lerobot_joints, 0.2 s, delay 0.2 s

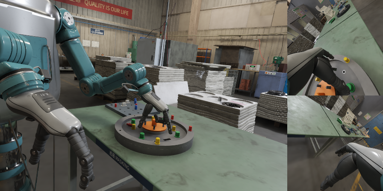R joints 19 11 -11 121 6 -96 15, 473 -206 137, 0 0 -100, 100 0 0, 96, tips 15 -12 123, 21 106 124, 4 106 125. L joints 27 13 -19 99 5 -81 23, 539 196 80, 0 0 -100, -100 -5 0, 72, tips 16 12 123, 15 -106 124, 6 -43 75. Torso joints 352. Base. Camera 693 -434 342, -31 93 -21, 94 34 9
{"right_j1.pos": 19.3, "right_j2.pos": 11.2, "right_j3.pos": -11.4, "right_j4.pos": 120.6, "right_j5.pos": 5.7, "right_j6.pos": -95.7, "right_j7.pos": 15.5, "right_grip.pos": 100, "right_thumb_x.pos": 15.0, "right_thumb_y.pos": -12.0, "right_thumb_z.pos": 123.1, "right_index_x.pos": 21.2, "right_index_y.pos": 105.6, "right_index_z.pos": 124.3, "right_middle_x.pos": 4.0, "right_middle_y.pos": 106.3, "right_middle_z.pos": 125.3, "left_j1.pos": 26.6, "left_j2.pos": 12.7, "left_j3.pos": -19.1, "left_j4.pos": 98.8, "left_j5.pos": 4.8, "left_j6.pos": -80.6, "left_j7.pos": 23.3, "left_grip.pos": 75, "left_thumb_x.pos": 15.5, "left_thumb_y.pos": 12.2, "left_thumb_z.pos": 123.0, "left_index_x.pos": 15.4, "left_index_y.pos": -105.5, "left_index_z.pos": 123.6, "left_middle_x.pos": 6.1, "left_middle_y.pos": -43.4, "left_middle_z.pos": 74.6, "t1.pos": 351.9, "forward.pos": 0.0, "left.pos": 0.0, "turn_left.pos": 0.0}

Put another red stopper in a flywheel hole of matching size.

{"right_j1.pos": 19.3, "right_j2.pos": 11.2, "right_j3.pos": -11.4, "right_j4.pos": 120.6, "right_j5.pos": 5.7, "right_j6.pos": -95.7, "right_j7.pos": 15.5, "right_grip.pos": 100, "right_thumb_x.pos": 15.0, "right_thumb_y.pos": -12.0, "right_thumb_z.pos": 123.1, "right_index_x.pos": 21.2, "right_index_y.pos": 105.6, "right_index_z.pos": 124.3, "right_middle_x.pos": 4.0, "right_middle_y.pos": 106.3, "right_middle_z.pos": 125.3, "left_j1.pos": 22.7, "left_j2.pos": 19.9, "left_j3.pos": -17.2, "left_j4.pos": 104.6, "left_j5.pos": 18.0, "left_j6.pos": -78.5, "left_j7.pos": 12.0, "left_grip.pos": 51, "left_thumb_x.pos": 15.6, "left_thumb_y.pos": -2.4, "left_thumb_z.pos": 124.5, "left_index_x.pos": 15.4, "left_index_y.pos": -85.2, "left_index_z.pos": 125.3, "left_middle_x.pos": 6.1, "left_middle_y.pos": -43.3, "left_middle_z.pos": 74.5, "t1.pos": 351.9, "forward.pos": -0.1, "left.pos": 0.0, "turn_left.pos": 0.0}
